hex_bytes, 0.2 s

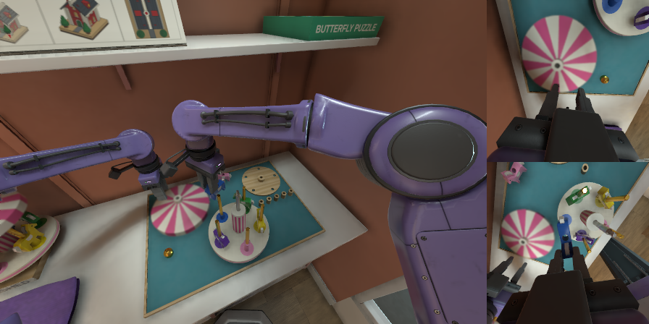R -100 374 308, 0 100 0, 85 0 -53, 21. L -286 465 355, 0 100 0, 24 0 -97, 35. Base. Camera 1427, 0 67 74, 100 0 0

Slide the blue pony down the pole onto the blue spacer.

80880D8958007FE81DE198008008008008008009F6800800800
